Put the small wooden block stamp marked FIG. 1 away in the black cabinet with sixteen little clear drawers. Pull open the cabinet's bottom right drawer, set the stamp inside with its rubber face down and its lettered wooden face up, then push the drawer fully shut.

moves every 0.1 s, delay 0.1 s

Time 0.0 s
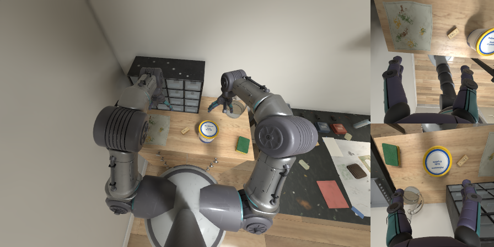C562 R540614331500600500401500512083t500450596i508549597m492549597e553560278 L474614333500600500599500488083t500550596i508451597m492451597e470556280

hold
R498502503502500499500t500504500i500496500m500496500 L503506500501502500500t500496500i500504500m500504500
R495505509506501498500t500507500i500493500m500493500 L507515500502506499500t500493500i500507500m500507500
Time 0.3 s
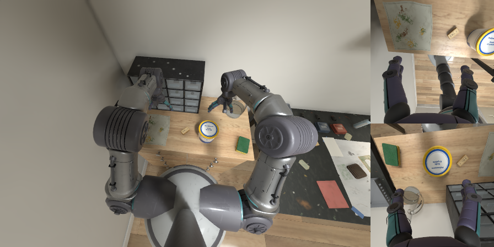C562 R539615331501600501401500512083t500451596i508548597m492548597e553560278 L474615333500600501599500487083t500549596i508451597m492452597e470556280

R492509516511501497500t500510500i500490500m500490500 L511526500503511498500t500490500i500510500m500510500
R489513521514501496500t500508501i500496501m500496501 L515535501504514497500t500489500i500511500m500511500
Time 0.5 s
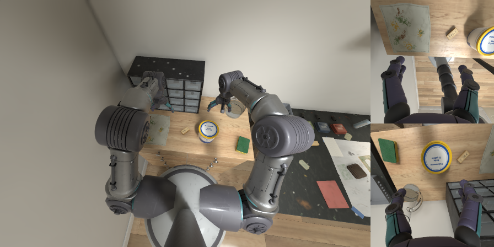C562 R538617335503600509401502513074t500457596i508542597m492542597e551561279 L477620334501600503598499479075t500543596i508457597m492457597e470557281

R488515524516501496500t500521502i500485502m500485502 L518540501505516497500t500492501i500503501m500503501
R487515525517501496500t500498499i500499499m500499499 L519541501506517497500t500481501i500514501m500514501
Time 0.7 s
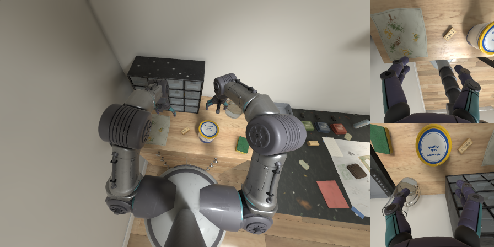C562 R535620340506598521401503514065t500463597i508539598m492539598e547562280 L481629334504600506595498468063t500537597i508463597m492463597e471559284

R487515524517501496500t500498499i500499499m500499499 L518541501506517497500t500504500i500501500m500501500
R487515524517501495500t500499499i500499499m500499499 L518540501505517497500t500503499i500502499m500502499
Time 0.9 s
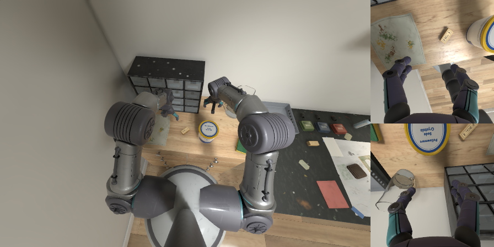C562 R532623346509594533401505515062t500463597i508536598m492536598e543563282 L485638334507599509590497456051t500530598i508468598m492468598e471561287

R489512521514501496500t500522497i500483499m500483499 L518540501505517497500t500505499
R492509515510501497500t500500499i500501500m500501500 L518541501505517497500t500492499i500507499m500507499
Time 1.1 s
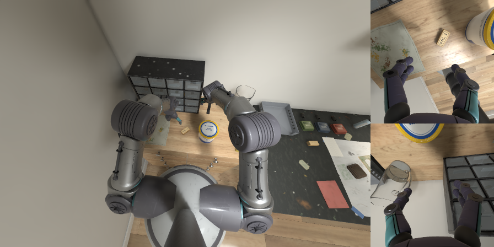C562 R530626351513589543402506516054t500468597i508533598m492533598e538566283 L489647334511599512583497444059t500536597i508466597m492466597e472565292

R496506509506501499500t500494499i500505499m500505499 L518540501505516497500t500474496i500521498m500521498
R498502503503500500500 L518539501506516497500t500496499i500502500m500502500
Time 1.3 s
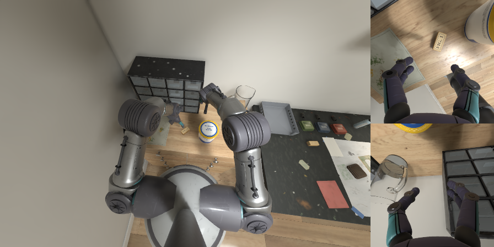C562 R529628353514587547402507517053t500468597i508533598m492533598e535567284 L493656335515598514575498434044t500528597i508472597m492472597e472571296

L515534501505514498500t500507500i500493500m500493500
L511526501503510498500
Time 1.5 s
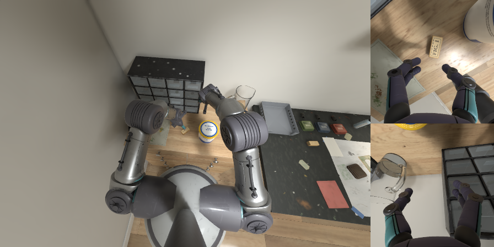C562 R529628353514587548402506517063t500463596i508537597m492537597e535567284 L496664335518597516567499426042t500526596i508473597m492473597e473577300

Rt500499500 L507516501502506499500t500509500
Rt500499500 L503506500
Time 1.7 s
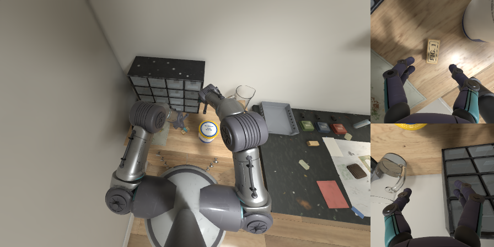C562 R529628353514587548402506517064t500462596i508537597m492537597e535567284 L498668335520597516564500423055t500533597i508467597m492467597e474580302

hold
hold
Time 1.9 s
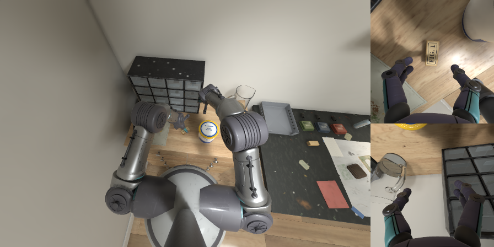C562 R529628353514587548402506517065t500462596i508538597m492538597e535567284 L498668335520597516563500423058t500535596i508466597m492466597e474580302

L500501500t500499500
L503509503t500494500i500504500m500504500
L507518505t500494500i500505500m500505500
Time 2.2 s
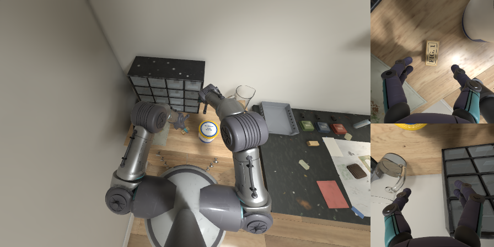C562 R529628353514587548402506517065t500462596i508538597m492538597e535567284 L498669336520597516563500423057t500534596i508466597m492466597e474582303

L507522505t500496500
L504523504i500505500m500505500
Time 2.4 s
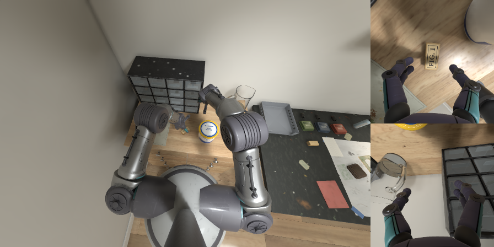C562 R529628353514587548402506517065t500462596i508538597m492538597e535567284 L500673337520597516563500423050t500530596i508469597m492469597e476587304

L502520502i500505500m500505500
L501516500t500499500
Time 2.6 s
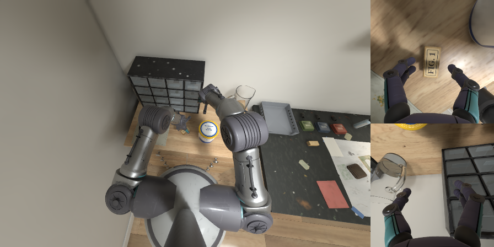C562 R529628353514587548402506517065t500462596i508538597m492538597e535567284 L501678338520597516563500423047t500530596i508471597m492471597e477591305

L500509500t500498500i500502500m500502500
Lt500500499i500501500m500501500
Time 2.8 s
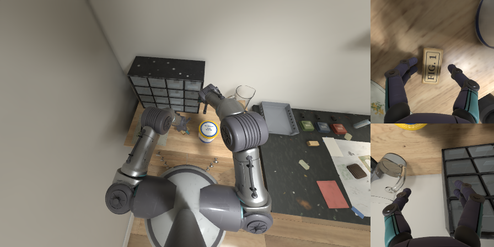C562 R529628353514587548402506517065t500462596i508538597m492538597e535567284 L501681338520597516563500423044t500529596i508474597m492474597e477593306

Lt500493499i500506499m500506499
Lt500499500i500501500m500501500
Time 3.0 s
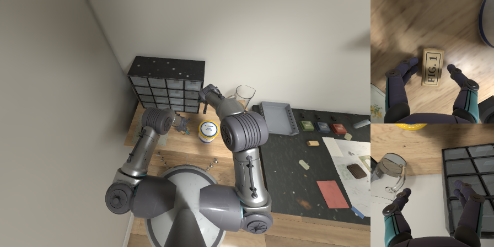C562 R529628353514587548402506517065t500462596i508538597m492538597e535567284 L501682338520597516563500423039t500526596i508476597m492476597e477593306

Lt500499500i500501500m500501500
Lt500498500i500503500m500503500
Lt500493500i500505500m500505500
Lt500490500
Lt500495500i500505500m500505500
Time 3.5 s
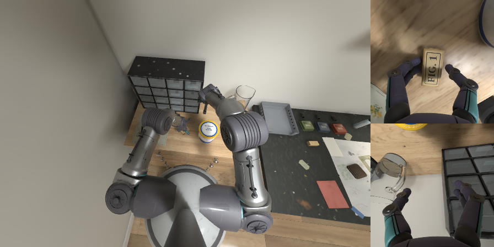C562 R529628353514587548402506517065t500462596i508538597m492538597e535567284 L501682338520597516563500423032t500523596i508479597m492479597e477593306

Lt500495500i500505500m500505500
Lt500501500i500505500m500505500
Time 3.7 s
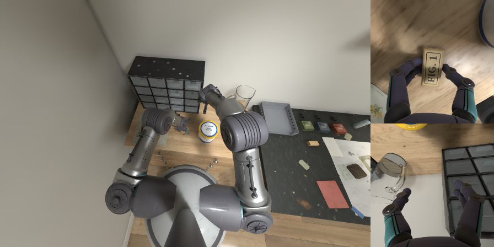C562 R529628353514587548402506517065t500462596i508538597m492538597e535567284 L501682338520597516563500423026t500519596i508482597m492482597e477593306

Lt500495499i500502499m500502499
Lt500489496i500505498m500506498
Lt500483494i500508497m500508497
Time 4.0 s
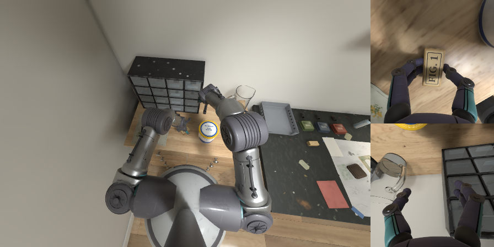C562 R529628353514587548402506517065t500462596i508538597m492538597e535567284 L501682338520597516563500423025t500519596i508483597m492483597e477593306

L500498499t500485495i500509497m500509497
L498487500i500511497m500511497
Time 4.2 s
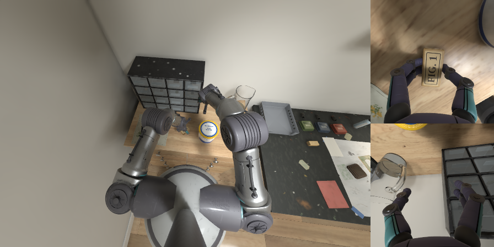C562 R529628353514587548402506517065t500462596i508538597m492538597e535567284 L501682338520597516563500423023t500517595i508482596m492482597e477593306

R499501500 L494475502
R490507499502498499500e495503501 L482467507
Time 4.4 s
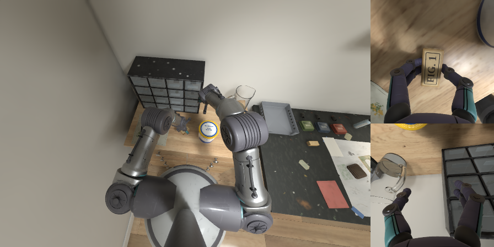C562 R529628353514587548402506517065t500462596i508538597m492538597e535567284 L500678338520597516563500423023t500517595i508482596m492482596e475588305

R480514498504496499500e490506502 L469466512500501499500
R469523497505495499500e482510503 L459472516
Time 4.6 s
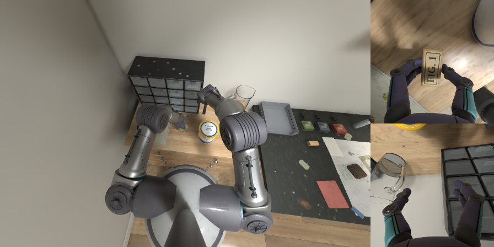C562 R526630353514586550401507515065t500462596i508538597m492538597e533568284 L495670340520597516563500423023t500517595i508482596m492482596e469582304

R461529497507494498500e478516505 L454480518500501500500
R461534498508493498500e485522510 L452484519
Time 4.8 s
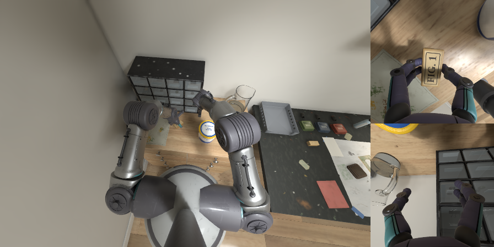C562 R518635353512583554401507512065t500462596i508538597m492538597e528572285 L486665343521596516563500422023t500517595i508482596m492482596e461580305

R465538499508493498500e495528516 L454485519
R476542504510494499500e500535520 L463488515
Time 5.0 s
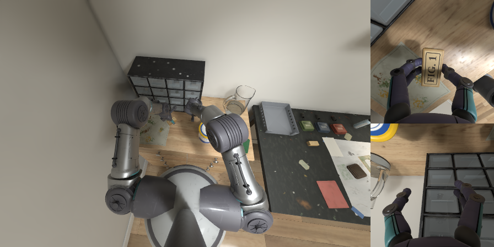C562 R510643352511580559401508507065t500462596i508538597m492538597e527578289 L475662348521596516562500422023t500517595i508482596m492482596e453580305

R488546509511496499500e503542521 L474492510
R501548513511497499500e507547520 L486496505
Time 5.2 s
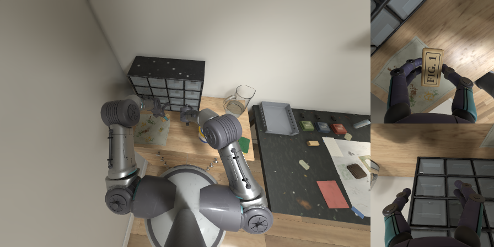C562 R506653354509575566400509503065t500462596i508538597m492538597e527587293 L468659351521597516562500422023t500517595i508482596m492482596e449580304

R510545515510499499500e512549517
R512536512508500499500e514541511
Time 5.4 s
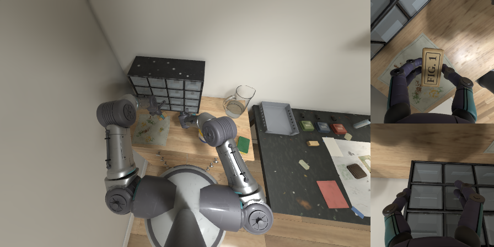C562 R506664357508570571400509502065t500462596i508538597m492538597e530597297 L466659351521597516562500422023t500517595i508482596m492482596e449580304

R510525508506500499500e510529505
R505513504e504516502
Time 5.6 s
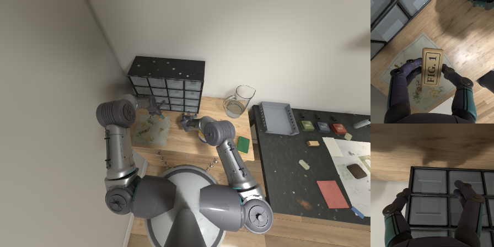C562 R509671359509566575401510503065t500462596i508538597m492538597e532605298 L466659351520597516562500422023t500517595i508482596m492482596e448580304

hold
hold
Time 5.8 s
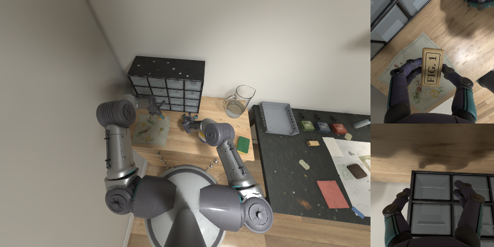C562 R510673360509564576401510503065t500462596i508538597m492538597e532606298 L466659351520597516562500422023t500517595i508482596m492482596e449580304

hold
R501503508e503511501 Le500500500
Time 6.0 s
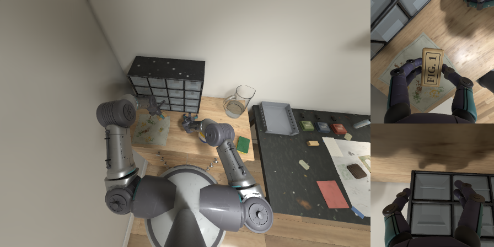C562 R510673360509564576401510503065t500462596i508538597m492538597e532606298 L466659351520597516562500422023t500517595i508482596m492482596e449580304

R501507516500499500500e503521500
R501507519e502525498
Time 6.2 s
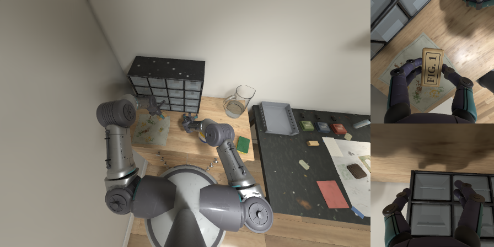C562 R510674363509564576401510503065t500462596i508538597m492538597e533610299 L466659351520597516562500422023t500517595i508482596m492482596e449580304

R501504517e500525498
R502502515e497522496
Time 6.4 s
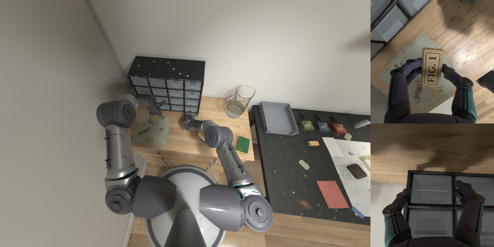C562 R510675367509564576401510502065t500462596i508538597m492538597e533616298 L466659351520597516562500422023t500517595i508482596m492482596e449580304

R502501512
R501500506
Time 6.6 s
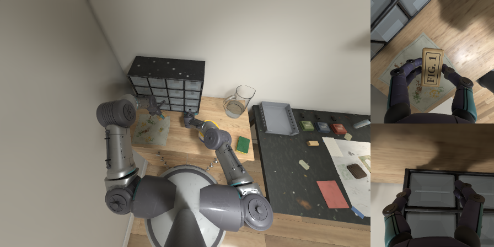C562 R511676370509564576401510503065t500462596i508538597m492538597e532620297 L466659351520597516562500422023t500517595i508482596m492482596e449580304

hold
hold
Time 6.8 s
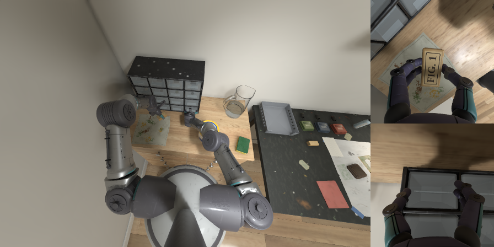C562 R511676371509564576401510503065t500462596i508538597m492538597e532620297 L466659351520597516562500422023t500517595i508482596m492482596e449580304

R500500500t500502500i500498500m500498500
Rt500505500i500494500m500494500
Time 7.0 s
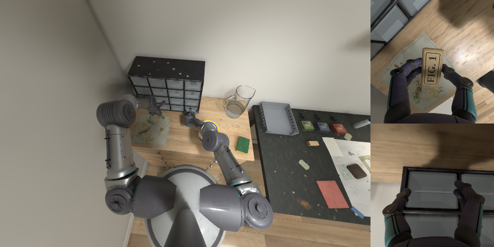C562 R511676371509564576401510502065t500462596i508538597m492538597e532621297 L466659351520597516562500422023t500517595i508482596m492482596e449580304

Rt500509500i500491500m500491500
Rt500510500i500489500m500489500
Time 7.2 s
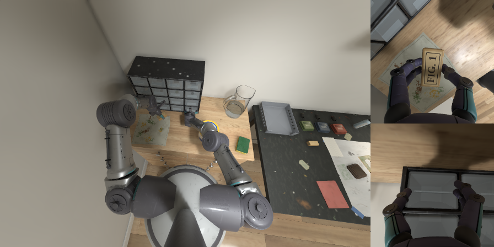C562 R511676371508564576401510502059t500464596i508535597m492535597e532621296 L466659351520597516562500422023t500517595i508482596m492482596e449580304

Rt500508500i500495500m500499500
Rt500494500i500495500
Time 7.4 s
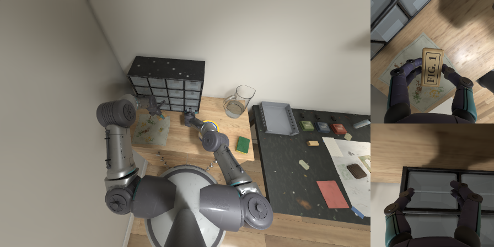C562 R511676371508564576401510502051t500469596i508528597m492532597e532621296 L466659351520597516562500422023t500517595i508482596m492482596e449580304

Rt500501500i500496500m500495500
Rt500513499i500488499m500485499
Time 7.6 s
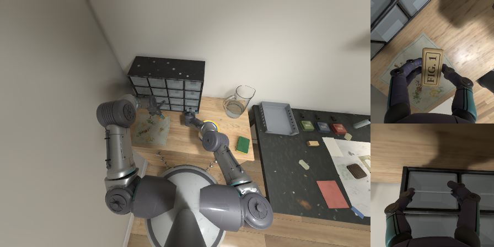C562 R511676371508564576401510502052t500466597i508526597m492533597e532621297 L466659351520597516562500422023t500517595i508482596m492482596e449580304

Rt500526495i500481496m500477497
Rt500527493i500481495m500475496
